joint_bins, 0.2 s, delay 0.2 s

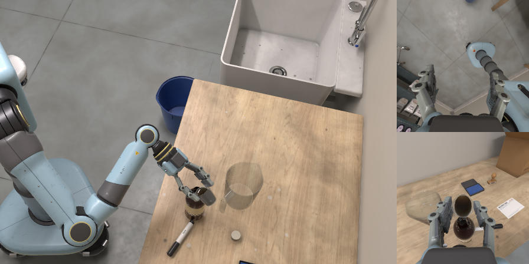R joints 6 47 121 -14 -104 70, 428 -586 1089, 32 -84 -43, -94 -34 -3, 46. L joints 18 147 130 -33 73 -159, 268 331 1287, 0 0 -100, 0 -100 0, 104. Torso joints 497. Camera 80 -999 2307, 31 41 -85, 85 -53 5

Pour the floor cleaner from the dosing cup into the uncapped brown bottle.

127 124 128 118 132 126 101 128 128 128 128 128 128 255 128
